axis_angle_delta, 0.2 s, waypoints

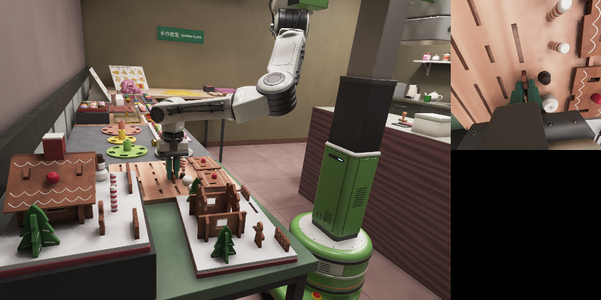R 739 25 20, 0 0 -100, -100 0 0, 12. Base. Camera 927 888 404, -38 -87 -31, -92 38 7

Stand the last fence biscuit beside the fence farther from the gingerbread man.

position: 0.0 0.0 0.0; rotation: 0.15 -0.89 -0.43 0.1; gripper: 0.8
base: 0.0 0.0 0.0
